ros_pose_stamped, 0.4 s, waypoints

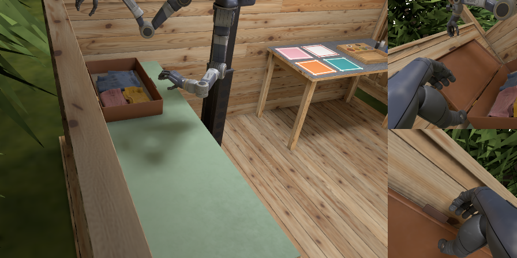R 648 -357 564, 47 -8 -88, 87 -16 47, 55, tips 15 12 124, 21 82 126, 4 82 125, -12 82 122, -28 84 110. L 411 194 322, 32 -70 -64, -27 58 -77, 55, tips 15 -12 124, 21 -82 125, 4 -82 125, -12 -82 121, -27 -81 111. Base. Camera 1227 1591 1165, -49 -66 -58, -83 54 9
right_pose: {position: {x: 0.6478, y: -0.3566, z: 0.5645}, orientation: {x: 0.744, y: 0.622, z: 0.158, w: 0.187}}
right_gripper: {position: 0.0550}
right_thumb: {thumb_x: 0.0151, thumb_y: 0.0119, thumb_z: 0.1243}
right_index: {index_x: 0.0211, index_y: 0.0818, index_z: 0.1255}
right_middle: {middle_x: 0.0042, middle_y: 0.0819, middle_z: 0.1250}
right_ring: {ring_x: -0.0125, ring_y: 0.0821, ring_z: 0.1219}
right_little: {little_x: -0.0280, little_y: 0.0840, little_z: 0.1096}
left_pose: {position: {x: 0.4105, y: 0.1942, z: 0.3223}, orientation: {x: -0.194, y: 0.885, z: -0.413, w: 0.091}}
left_gripper: {position: 0.0553}
left_thumb: {thumb_x: 0.0150, thumb_y: -0.0118, thumb_z: 0.1244}
left_index: {index_x: 0.0210, index_y: -0.0819, index_z: 0.1252}
left_middle: {middle_x: 0.0038, middle_y: -0.0822, middle_z: 0.1252}
left_ring: {ring_x: -0.0124, ring_y: -0.0821, ring_z: 0.1215}
left_little: {little_x: -0.0267, little_y: -0.0814, little_z: 0.1112}
base: {forward: 0.0000, left: 0.0000, turn_left: 0.000}

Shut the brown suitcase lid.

right_pose: {position: {x: 0.6538, y: -0.3571, z: 0.5644}, orientation: {x: 0.746, y: 0.623, z: 0.152, w: 0.180}}
right_gripper: {position: 0.0441}
right_thumb: {thumb_x: 0.0151, thumb_y: 0.0199, thumb_z: 0.1243}
right_index: {index_x: 0.0211, index_y: 0.0738, index_z: 0.1255}
right_middle: {middle_x: 0.0042, middle_y: 0.0739, middle_z: 0.1250}
right_ring: {ring_x: -0.0125, ring_y: 0.0741, ring_z: 0.1219}
right_little: {little_x: -0.0280, little_y: 0.0770, little_z: 0.1096}
left_pose: {position: {x: 0.4103, y: 0.1939, z: 0.3224}, orientation: {x: -0.193, y: 0.886, z: -0.413, w: 0.090}}
left_gripper: {position: 0.0556}
left_thumb: {thumb_x: 0.0152, thumb_y: -0.0114, thumb_z: 0.1243}
left_index: {index_x: 0.0210, index_y: -0.0817, index_z: 0.1252}
left_middle: {middle_x: 0.0037, middle_y: -0.0821, middle_z: 0.1247}
left_ring: {ring_x: -0.0130, ring_y: -0.0824, ring_z: 0.1219}
left_little: {little_x: -0.0275, little_y: -0.0843, little_z: 0.1091}
